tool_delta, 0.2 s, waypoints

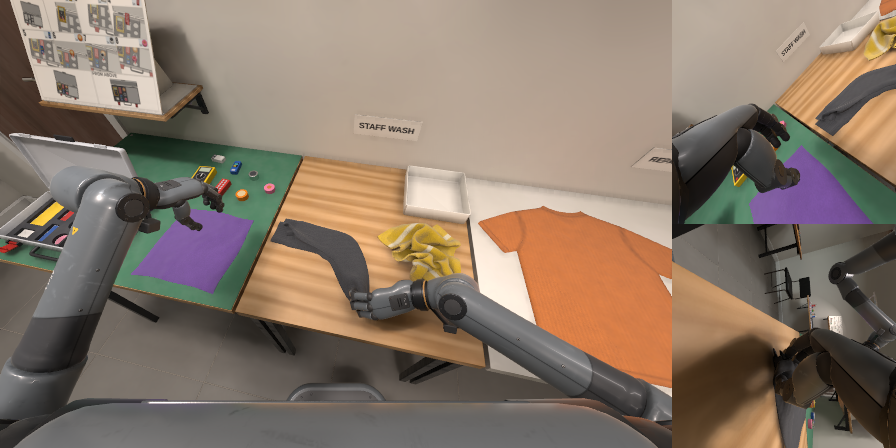R 81 619 238, -38 75 54, -89 -13 -45, 16, tips 19 41 118, 26 74 124, 6 74 123, -15 78 121. L -305 462 377, 4 99 9, -47 10 -87, 44, tips 16 -17 123, 26 -77 125, 6 -77 124, -15 -77 121. Base. Head 0 53. Camera 1436, 0 79 61, 100 0 0

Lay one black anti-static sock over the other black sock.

R504494504500501499496t499495502i499490499m500495500r501490500 L500498500500500500501t500500500i500500500m500500500r500500500 B500500500
